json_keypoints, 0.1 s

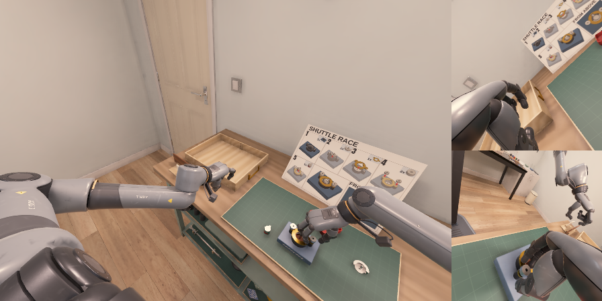R 529 -60 876, 0 -1 -100, -32 95 -1, 30, tips 17 23 124, 26 70 125, 6 70 124, -13 41 66. L 559 304 926, 34 6 -94, -92 21 -32, 20, tips 17 -21 108, 26 -72 109, 6 -44 75, -13 -40 66. Camera 127 44 1440, 71 41 -57, 50 -87 0
{"right": {"points": [529.6, -59.4, 995.6, 537.2, -84.0, 875.8, 521.2, -36.8, 875.4], "thumb": [16.8, 23.4, 123.9], "index": [25.6, 69.6, 124.9], "middle": [5.6, 70.0, 124.5], "ring": [-13.2, 40.6, 65.8]}, "left": {"points": [517.5, 296.5, 1038.8, 540.0, 308.1, 919.8, 577.2, 299.7, 932.8], "thumb": [17.2, -21.0, 107.8], "index": [26.2, -71.7, 108.7], "middle": [5.6, -43.9, 74.5], "ring": [-13.1, -40.0, 66.4]}}

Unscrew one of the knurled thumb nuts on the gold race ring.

{"right": {"points": [528.3, -60.4, 995.4, 529.3, -86.0, 875.5, 527.8, -35.7, 875.4], "thumb": [16.9, 23.5, 123.9], "index": [25.6, 70.5, 124.9], "middle": [5.6, 70.1, 124.5], "ring": [-13.2, 39.9, 66.6]}, "left": {"points": [517.2, 296.3, 1038.7, 539.6, 308.0, 919.6, 577.1, 299.5, 932.8], "thumb": [17.2, -20.5, 107.8], "index": [26.4, -71.7, 108.6], "middle": [5.6, -43.9, 74.6], "ring": [-13.2, -40.3, 66.2]}}
